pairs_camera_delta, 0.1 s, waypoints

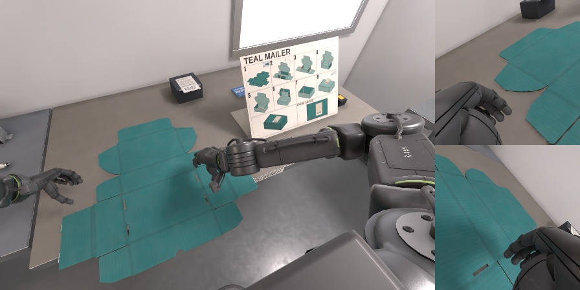R -37 81 616, -9 59 80, -71 -61 36, 59, tips 12 4 104, 18 75 106, 3 75 106, -10 76 102, -23 77 91. L -404 128 565, 36 62 70, 15 70 -70, 53, tips 13 -7 104, 18 -72 105, 3 -72 105, -10 -73 102, -23 -74 92. Base. Camera 569, 0 -66 -76

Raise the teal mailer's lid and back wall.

R: position x=-45 y=+32 z=-33 rotation rx=+2.3 ry=-2.6 rz=+1.2 grip=+13 thumb thumb_x=+0 thumb_y=-7 thumb_z=+0 index index_x=+0 index_y=+6 index_z=+0 middle middle_x=+0 middle_y=+6 middle_z=+0 ring ring_x=+0 ring_y=+6 ring_z=+0 little little_x=+0 little_y=+5 little_z=-2 | L: position x=-7 y=-22 z=+15 rotation rx=+2.5 ry=+5.5 rz=-9.7 grip=+7 thumb thumb_x=+0 thumb_y=+3 thumb_z=+0 index index_x=+0 index_y=-3 index_z=+0 middle middle_x=+0 middle_y=-3 middle_z=+0 ring ring_x=+0 ring_y=-3 ring_z=+0 little little_x=+0 little_y=-2 little_z=-1 | base forward=+0 left=+0 turn_left=+0.0
